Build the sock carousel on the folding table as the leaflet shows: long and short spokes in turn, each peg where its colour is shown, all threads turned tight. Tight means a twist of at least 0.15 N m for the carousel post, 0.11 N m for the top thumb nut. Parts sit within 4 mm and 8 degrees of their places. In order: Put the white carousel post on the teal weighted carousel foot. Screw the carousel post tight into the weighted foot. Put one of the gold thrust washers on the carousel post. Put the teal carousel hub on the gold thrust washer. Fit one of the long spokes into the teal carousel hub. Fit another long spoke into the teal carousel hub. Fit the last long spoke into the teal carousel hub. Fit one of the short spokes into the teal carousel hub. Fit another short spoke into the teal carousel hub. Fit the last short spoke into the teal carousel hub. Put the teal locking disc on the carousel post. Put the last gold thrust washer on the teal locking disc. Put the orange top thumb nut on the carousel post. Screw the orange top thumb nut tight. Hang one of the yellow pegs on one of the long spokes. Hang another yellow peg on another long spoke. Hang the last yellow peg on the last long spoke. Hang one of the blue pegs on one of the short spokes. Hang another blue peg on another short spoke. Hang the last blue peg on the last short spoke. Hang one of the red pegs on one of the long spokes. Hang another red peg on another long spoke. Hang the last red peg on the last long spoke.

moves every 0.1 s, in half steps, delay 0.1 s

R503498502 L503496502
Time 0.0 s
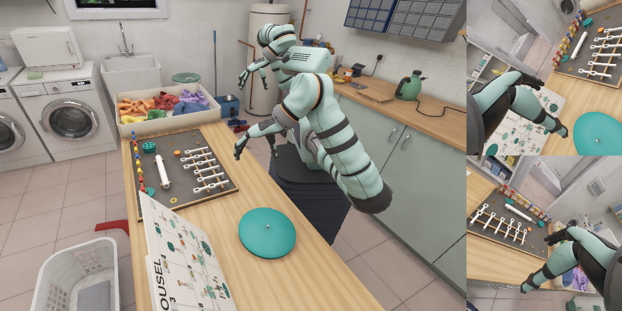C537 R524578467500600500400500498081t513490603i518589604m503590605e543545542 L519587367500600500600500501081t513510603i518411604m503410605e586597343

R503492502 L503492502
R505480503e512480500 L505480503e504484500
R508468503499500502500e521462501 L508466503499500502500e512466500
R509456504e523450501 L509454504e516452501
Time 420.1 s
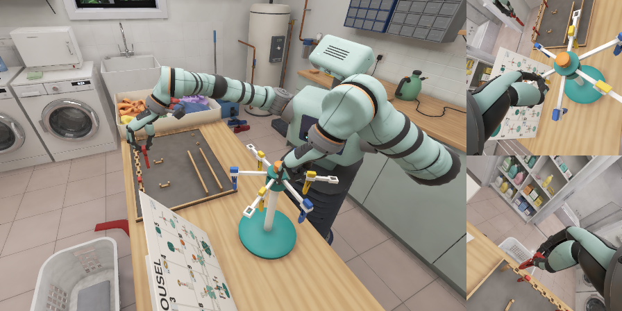C537 R442591380493600497409492459007t514530605i518550605m504549606e487574459 L542586338531595494593469482000t528435579i524408602m504466554e612574344

R610438478496498512500
R615440482496498512500
R619448491495500511500
R623458505495500511500
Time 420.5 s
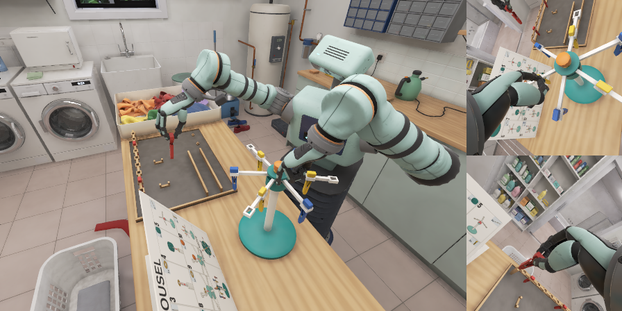C537 R469576375481598491411480458007t514530605i518550605m504549606e492563459 L542585338531595494593469482000t528435579i524408602m504466554e611573344

R622472520495498509500
R622484534496498507500
R621494544497500505500
R618500550499500506500
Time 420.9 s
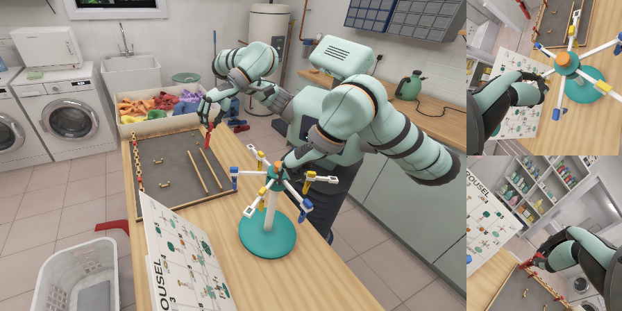C537 R495571381474596487414471459007t514530605i518550605m504549606e498552464 L542585338531595494593469482000t528435579i524408602m504466554e611573344

R618502551500498504500
R608506549498500504500
R577520535i499492497m500495498
R544532520503500499500
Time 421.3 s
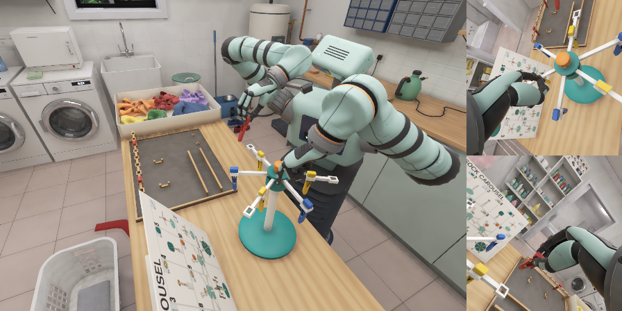C537 R516572390469594484415465459007t514530605i518550606m504549606e505543467 L542585338531595494593469482000t528435579i524408602m504466554e611573344

R518524509
R505508503
hold
hold
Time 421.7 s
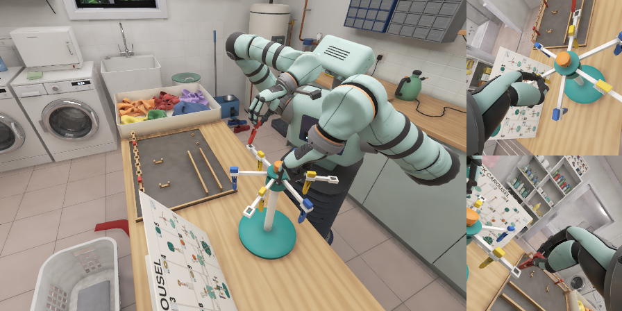C537 R522577393469594485415466459007t514530605i518550605m503549606e508541467 L542586338531595494593469482000t528435579i524408602m504466554e611573344

hold
hold
R501498503
hold
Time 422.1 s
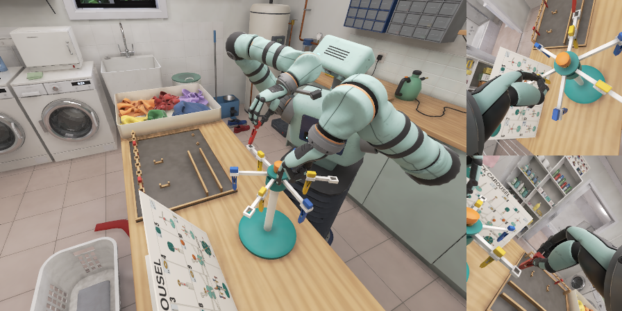C537 R522577393469594486415466459007t514530605i518550605m503549606e508541467 L542585338531595494593469482000t528435579i524408602m504466554e611573344

hold
hold
R504506505499492506500
R505514507499486511500
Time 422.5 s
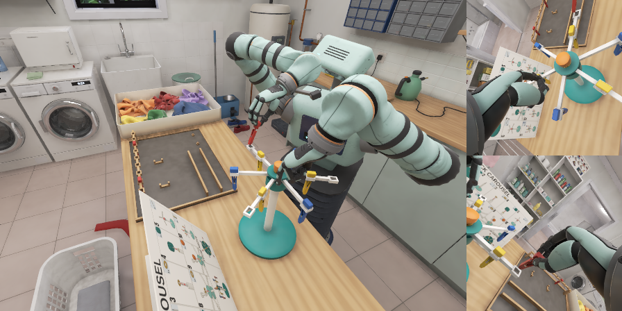C537 R522578393468593485417465457007t514530605i518550605m503549606e507541467 L542585338531595494593469482000t528435579i524408602m504466554e611573344

R509512509499490506500
R512506508
R505500503504500493500
R496498498509500482500
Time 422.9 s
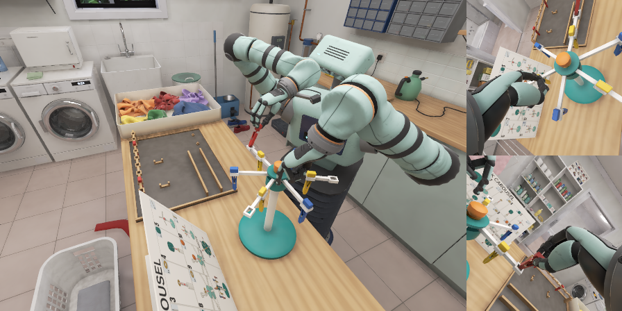C537 R523580394467593483420463453007t514530605i518550605m503549606e506542468 L542585338531595494593469482000t528435579i524408602m504466554e611573344

R487500495512500472500
R480502492514500469500
R477508493514500469500
R480516494512500472500
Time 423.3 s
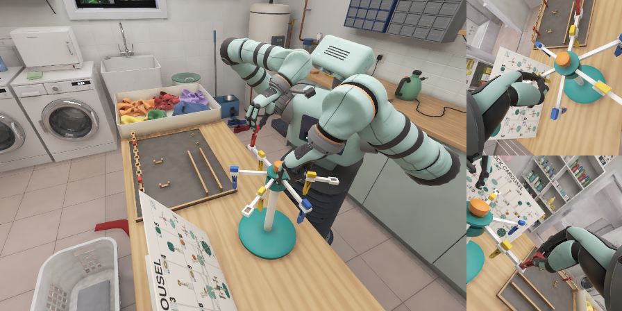C537 R520581392489599494414488450007t514530605i518550605m503549606e501547468 L542586338531595494593469482000t528435579i524408602m504466554e611573344

R490526497506500485500
R498534499
R502540501500500500500e483524489
R502540501e484524487
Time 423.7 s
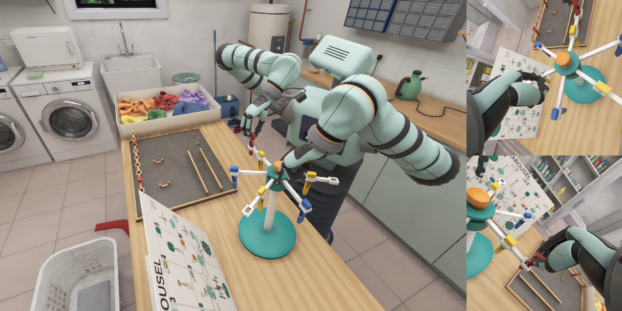C537 R518589392496600497413495450007t514530605i518550605m503549606e498551467 L542585338531595494593469482000t528435579i524408602m504466554e611573344

R502530501e487520491
R501518503e492514494
R501508503
hold
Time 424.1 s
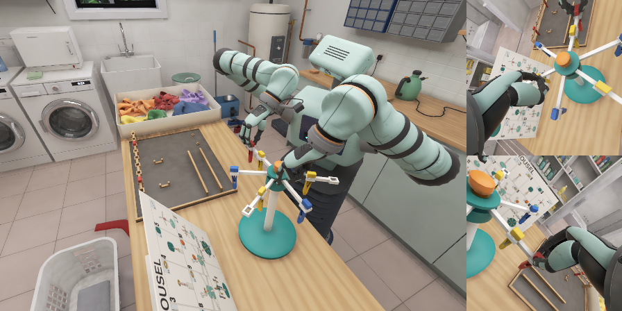C537 R518594392496600497413496450007t514530605i518550605m503549606e496553466 L542586338531595494593469482000t528435579i524408602m504466554e611573344

hold
Rt500509498i500494498m500496499 L529496513
R502492501t500503499i500498499m500499499 L559498526
R502464501t500499500i500501500m500501500 L576498544
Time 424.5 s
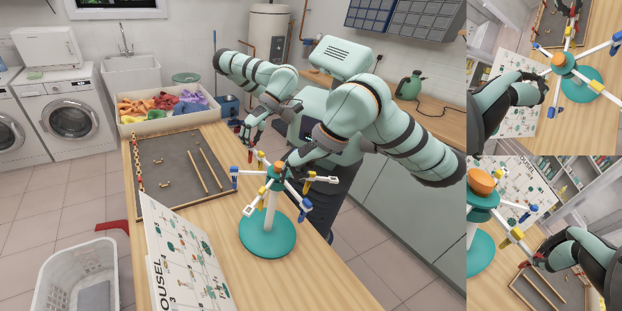C537 R518594392496600497413496450008t513529605i518550605m503549606e496553466 L547586341530595494593469482000t528435579i524408602m504466554e618574341

R493440496i500502500 L582498564
R456446480500502500500t500499500i500502500m500502500 L563508584
R415466463t500498500i500502500m500503500 L536522588
R389488454501504498500t500494499i500505500m500506499 L513538554
